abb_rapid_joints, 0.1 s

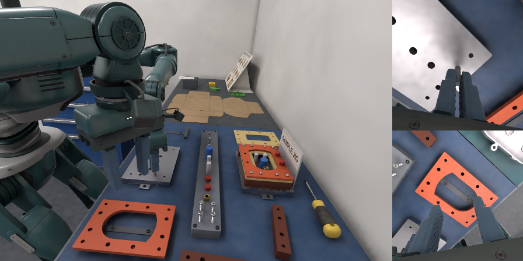R joints 106 64 -95 114 -80 96 -93, 402 -285 988, 0 0 -100, -61 -80 0, 40. L joints 89 1 -98 91 -92 82 -61, 384 -79 856, 1 0 -100, 50 -87 0, 7. Torso joints 344. Base. Camera 522 -551 1202, -5 90 -43, 100 7 4
T_ROB_R: MoveAbsJ [106.4,64.5,-94.9,114.1,-79.5,96.3,-92.8], vmax, fine, tool0;
T_ROB_R: g_MoveTo 40.1;
T_ROB_L: MoveAbsJ [88.7,1.4,-98.5,90.9,-92.0,81.6,-60.5], vmax, fine, tool0;
T_ROB_L: g_MoveTo 6.6;
Set_torso [343.5];
Set_base [0.0,0.0,0.0];

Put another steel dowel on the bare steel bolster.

T_ROB_L: MoveAbsJ [88.6,1.4,-98.6,90.9,-92.1,81.5,-60.5], vmax, fine, tool0;
T_ROB_L: g_MoveTo 21.6;
Set_base [-0.2,0.0,0.0];
